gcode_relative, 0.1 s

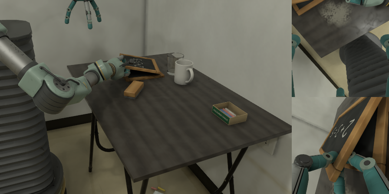R 601 -45 52, 68 68 -25, -18 -18 -97, 0, tips 0 -13 144, 4 3 145, -5 1 145. L 452 37 250, 0 0 -100, 0 -100 0, 142, tips 0 82 147, 71 -41 147, -71 -41 147. Camera 204 -1155 499, 37 81 -45, 92 -40 3

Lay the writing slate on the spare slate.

T1 G91 G1 X0.1 Y-0.5 Z-1.9 A-0.3 B0.5 C0.0 S25.5
